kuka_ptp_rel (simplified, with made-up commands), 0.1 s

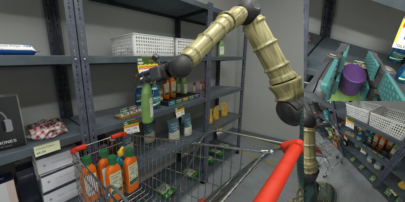R joints 161 16 18 112 -108 -77 122, 774 -367 649, 55 -81 -22, -83 -56 0, 28. Torso joints 519. Base. Camera 847 467 709, -12 -97 -21, -99 13 -4

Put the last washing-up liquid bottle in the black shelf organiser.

PTP_REL {A1 1.57, A2 1.63, A3 -0.62, A4 1.85, A5 -2.57, A6 2.33, A7 -0.72}
GRIP(0.0)
